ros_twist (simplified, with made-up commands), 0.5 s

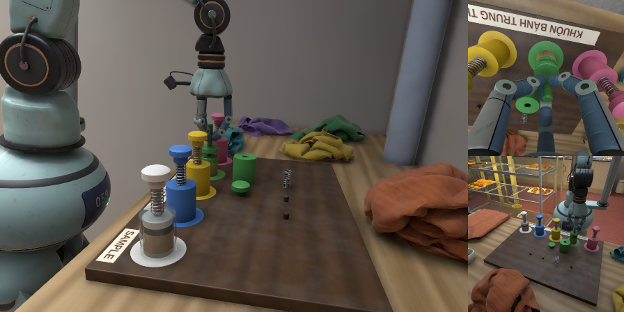R 332 18 118, 0 1 -100, 50 87 1, 5, tips 0 -9 146, 10 6 146, -9 5 146. Base. Camera 368 -687 297, 3 95 -31, 100 -2 4

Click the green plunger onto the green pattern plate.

twist: {linear: {x: 0.001, y: 0.000, z: -0.027}, angular: {x: 0.00, y: 0.00, z: 0.00}}
gripper: {position: 0.031}
thumb: {thumb_x: 0.000, thumb_y: 0.000, thumb_z: 0.000}
index: {index_x: -0.002, index_y: 0.000, index_z: -0.002}
middle: {middle_x: 0.000, middle_y: 0.000, middle_z: 0.000}
cmd_vel: {linear: {x: 0.000, y: 0.000}, angular: {z: 0.000}}
